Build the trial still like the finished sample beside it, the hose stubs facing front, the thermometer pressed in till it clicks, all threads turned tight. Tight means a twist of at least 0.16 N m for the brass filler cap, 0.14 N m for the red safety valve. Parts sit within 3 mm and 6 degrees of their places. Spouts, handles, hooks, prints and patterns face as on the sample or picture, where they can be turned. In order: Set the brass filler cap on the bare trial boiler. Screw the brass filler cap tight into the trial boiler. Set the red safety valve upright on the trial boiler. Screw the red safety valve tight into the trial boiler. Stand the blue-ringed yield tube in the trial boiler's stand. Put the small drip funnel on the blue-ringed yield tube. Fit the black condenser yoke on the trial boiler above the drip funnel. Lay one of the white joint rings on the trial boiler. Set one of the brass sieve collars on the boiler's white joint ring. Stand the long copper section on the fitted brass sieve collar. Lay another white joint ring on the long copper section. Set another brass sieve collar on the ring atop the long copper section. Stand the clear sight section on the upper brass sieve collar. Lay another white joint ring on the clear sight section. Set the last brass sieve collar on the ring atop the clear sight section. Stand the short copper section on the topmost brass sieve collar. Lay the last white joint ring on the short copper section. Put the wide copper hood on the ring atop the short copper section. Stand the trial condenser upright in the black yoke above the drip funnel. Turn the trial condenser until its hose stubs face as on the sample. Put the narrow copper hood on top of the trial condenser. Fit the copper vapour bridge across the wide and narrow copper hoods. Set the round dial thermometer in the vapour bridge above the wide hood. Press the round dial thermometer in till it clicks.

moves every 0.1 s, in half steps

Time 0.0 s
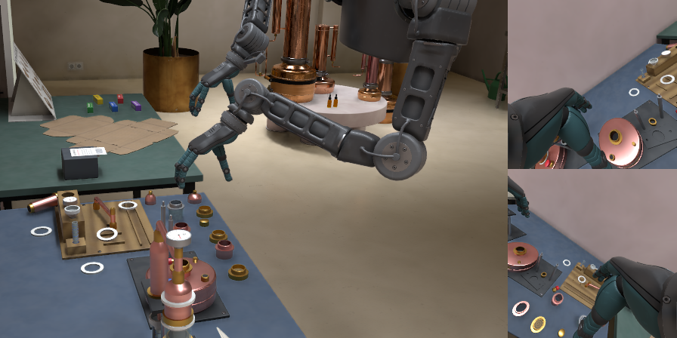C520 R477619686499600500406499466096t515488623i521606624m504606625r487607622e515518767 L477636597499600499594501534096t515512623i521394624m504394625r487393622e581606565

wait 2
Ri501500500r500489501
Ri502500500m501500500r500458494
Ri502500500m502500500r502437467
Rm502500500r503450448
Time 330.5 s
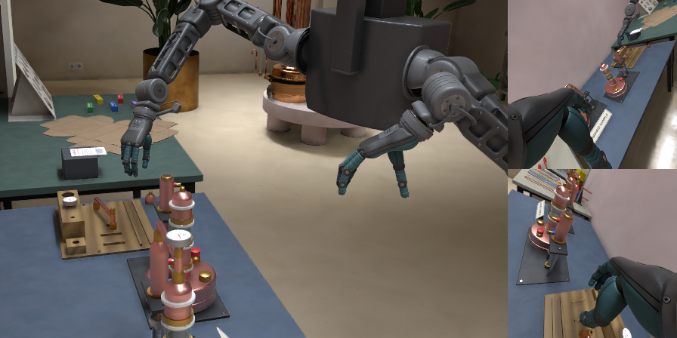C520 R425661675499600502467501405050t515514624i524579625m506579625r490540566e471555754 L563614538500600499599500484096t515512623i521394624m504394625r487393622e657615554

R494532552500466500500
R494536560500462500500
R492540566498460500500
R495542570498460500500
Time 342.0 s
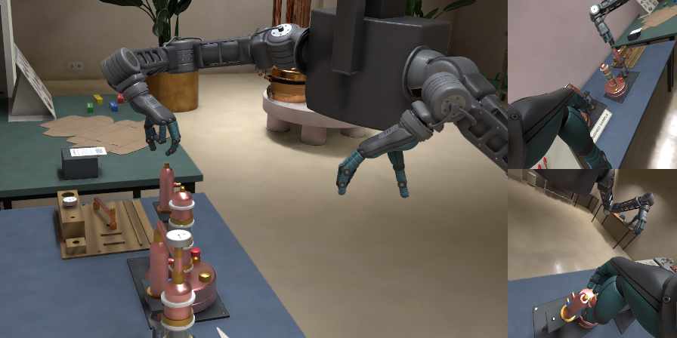C520 R447630632502600503586500450034t515522624i524571625m507571625r490540566e450589722 L563614538500600499599500484096t515512623i521394624m504394625r487393622e657615554

R463508533508538502500t500503500
R461516533508538502500t500499500i500499500m499500500
R461522535508538500500t500505499i499497499m500498499
R461526537508538500500t499502500i499500500m500499500
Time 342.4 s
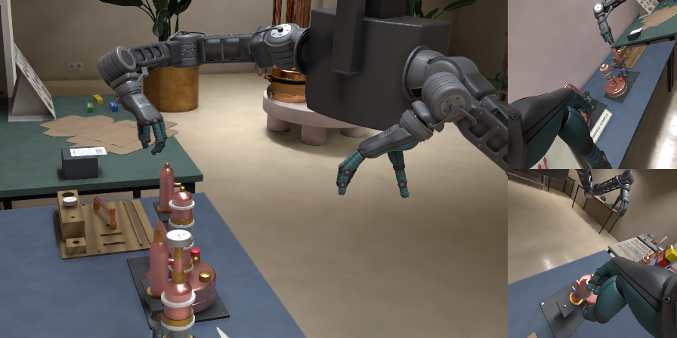C520 R439632639503600509569504428029t515524624i524567625m506568625r490540566e453586731 L563614538500600499599500484096t515512623i521394624m504394625r487393622e657615554

R461532537508538502500t500505499i500497499m500497499
R461534537508538502500t501510498i500495499m500495499r500500497
R463536539508538502500t500502500i500499500m500499500r500501500
R461538539508538502500t499497501i500503501m500503501r500500501
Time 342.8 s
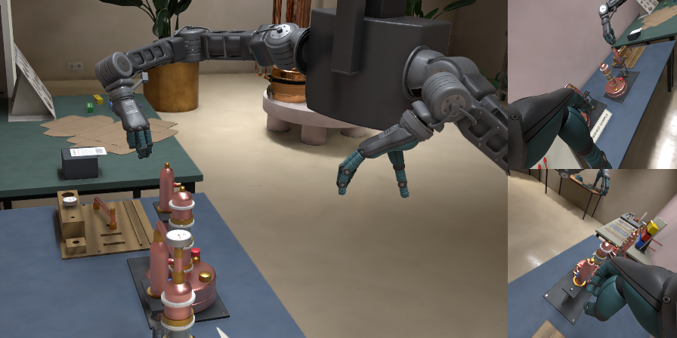C520 R431639647506599513547509412016t516532623i523563624m506564624r490540564e456583738 L563614538500600499599500484096t515512623i521394624m504394625r487393622e657615554

R463540541508538502500
R463542541508538502500
R464544543508538502500
R463544541508540502500
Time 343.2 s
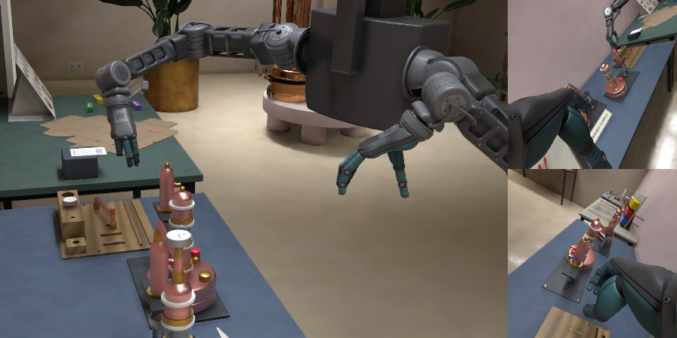C520 R424648656509598517522515404025t515527624i524567625m506567625r490540566e459580743 L563614538500600499599500484096t515512623i521394624m504394625r487393622e657615554

R463544541508540502500
R464546543508538502500
R466546543508538502500
R466548545508538502500
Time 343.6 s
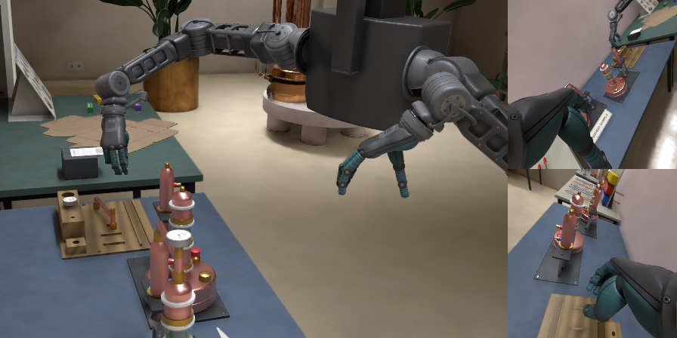C520 R416657664513597519494520402026t515527624i524567625m506568625r490540566e461579745 L563614538500600499599500484096t515512623i521394624m504394625r487393622e657615554

R466546545508538502500
R466546545508538502500
R466546545508538502500
R466548545508538502500
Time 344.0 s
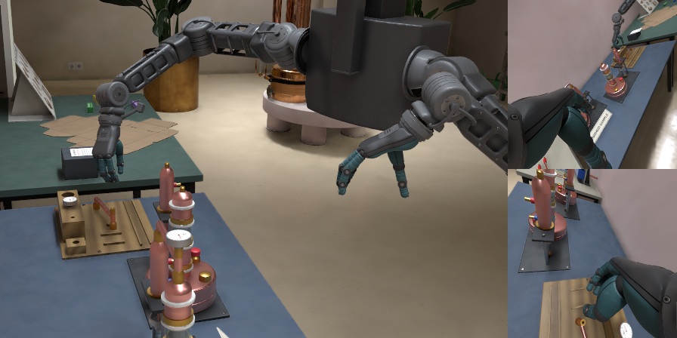C520 R409666674518596521468526409026t515527624i524567625m506568625r490540566e462578747 L563614538500600499599500484096t515512623i521394624m504394625r487393622e657615554

R466546545508538502500
R468548545508538502500
R468548547508538502500
R468546547508538502500
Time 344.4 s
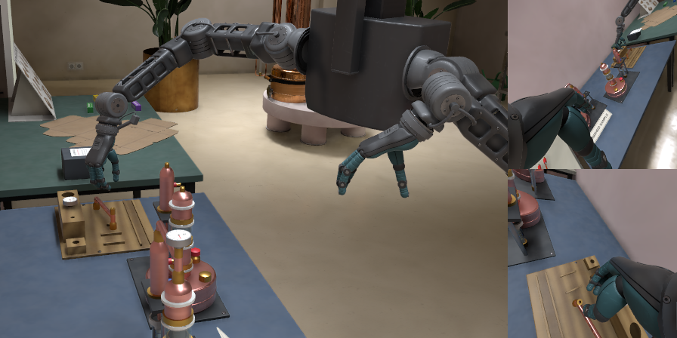C520 R403676683523595520445530422026t515527624i524567625m506568625r490540566e462580746 L563614538500600499599500484096t515512623i521394624m504394625r487393622e657615554

R466546547508540502500
R466546545508538504500
R466546547508538502500
R469540541508532502500
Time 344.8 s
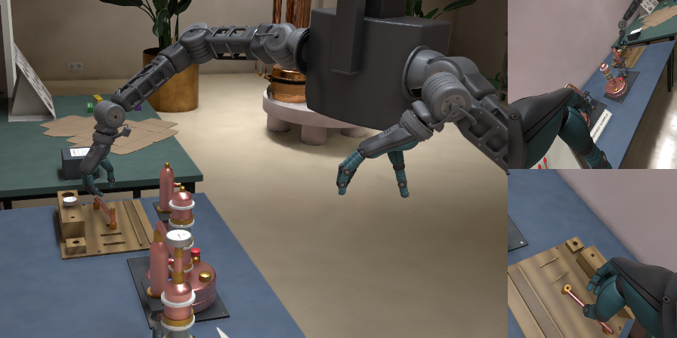C520 R396686693528594518425533442026t515527624i524567625m506568625r490540566e461584744 L563614538500600499599500484096t515512623i521394624m504394625r487393622e657615554

R477530531506524502500
R487520516504514502500
R494508508
R498502502
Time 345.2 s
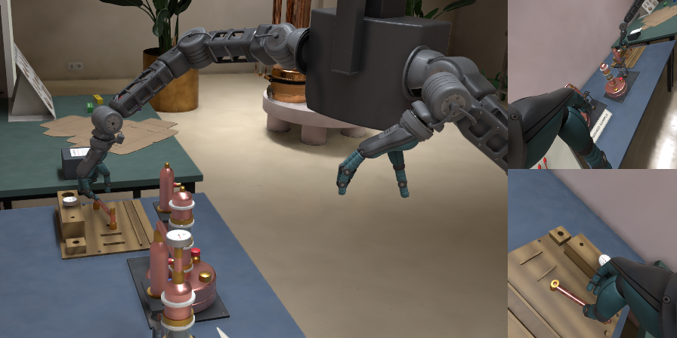C520 R392690697529594517419534453026t515527624i524567625m506568625r490540566e460587743 L563614538500600499599500484096t515512623i521394624m504394625r487393622e657615554

hold
hold
R502512502
R506526504
R508542504
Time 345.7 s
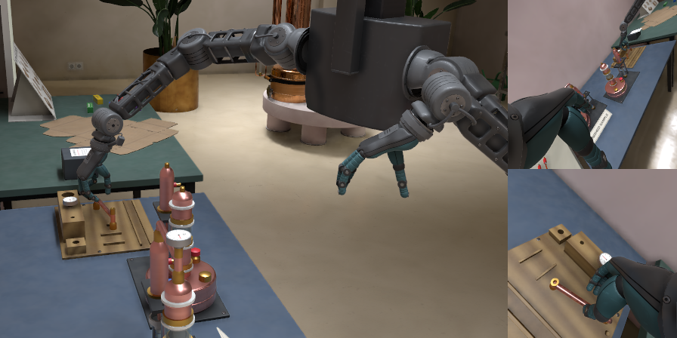C520 R393692698529594518419534452026t515527624i524567625m506568625r490540566e460588742 L563614538500600499599500484096t515512623i521394624m504394625r487393622e657615554

R508550504
R506546504t501505499i500497499m500498499
R506534504t500502500i500498500m500497500
R502518502t501506499i500497499m500497499r500500499
